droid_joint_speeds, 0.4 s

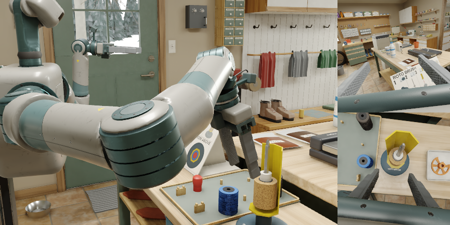R joints 98 63 -81 121 -93 89 48, 570 -324 199, 32 6 -95, 18 -98 0, 77. L joints 14 56 66 130 -87 87 8, 418 522 441, 96 -28 -7, -28 -96 2, 128. Torso joints 616. Base. Camera 237 -1045 511, 20 95 -22, 98 -21 -1

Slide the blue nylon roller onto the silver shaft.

[-0.09, -0.36, -0.08, 0.39, -0.47, 0.16, 1.19, 0.39, 0.00, 0.00, 0.00, 0.00, 0.00, 0.00, 0.00, 0.00, 0.000, 0.000, 0.000, 0.000]
